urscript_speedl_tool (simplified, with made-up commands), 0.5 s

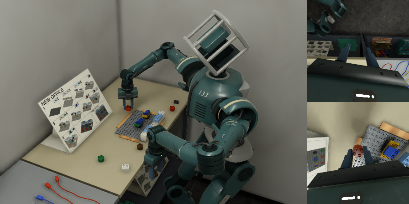R -137 1039 1627, 0 100 1, 99 -1 14, 31. L 19 996 1039, 0 100 0, -59 0 -81, 46. Base. Camera 1103, 0 52 85, 100 -1 0

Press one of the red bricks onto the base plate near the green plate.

right: speedl(in_tool([-0.150, -0.008, 0.049, 0.01, -0.01, -0.08]), a=5)
right: rq_move(254)
left: speedl(in_tool([0.000, 0.000, 0.000, 0.00, 0.00, 0.00]), a=5)
left: rq_move(148)
set_base([0.000, 0.000, 0.000])
